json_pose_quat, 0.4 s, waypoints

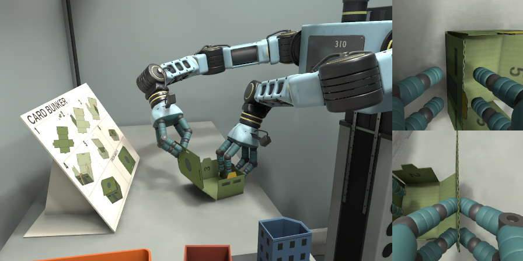R 555 -55 916, -12 63 -76, 99 9 -8, 0, tips 19 -5 130, 19 6 130, -19 6 130, -19 -6 130. L 416 -20 842, 39 4 -92, 92 8 39, 30, tips 19 23 131, 19 -23 131, -19 -23 131, -19 23 131. Base. Camera 804 670 1204, -36 -88 -29, -92 39 -2
{"right": {"position": [0.555, -0.055, 0.916], "rotation": [0.277, -0.642, -0.685, -0.203], "gripper": 0.000, "thumb": [0.019, -0.005, 0.130], "index": [0.019, 0.006, 0.130], "middle": [-0.019, 0.006, 0.130], "ring": [-0.019, -0.006, 0.130]}, "left": {"position": [0.416, -0.020, 0.842], "rotation": [0.136, 0.660, 0.723, 0.149], "gripper": 0.030, "thumb": [0.019, 0.023, 0.131], "index": [0.019, -0.023, 0.131], "middle": [-0.019, -0.023, 0.131], "ring": [-0.019, 0.023, 0.131]}, "base": [0.000, 0.000, 0.000]}

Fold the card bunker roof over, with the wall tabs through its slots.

{"right": {"position": [0.555, -0.054, 0.916], "thumb": [0.019, 0.008, 0.123], "index": [0.019, -0.017, 0.116], "middle": [-0.019, -0.016, 0.118], "ring": [-0.019, 0.016, 0.116]}, "left": {"position": [0.419, -0.022, 0.843], "rotation": [0.050, 0.672, 0.737, 0.055]}}
